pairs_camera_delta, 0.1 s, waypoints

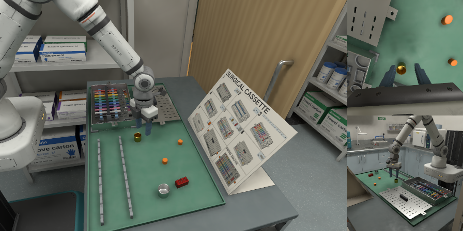R -121 53 867, -9 80 60, 71 47 -52, 46. Base. Camera 640, 10 -79 -60

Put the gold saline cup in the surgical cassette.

position x=-12 y=+1 z=-2 rotation rx=+0.2 ry=-0.2 rz=+0.1
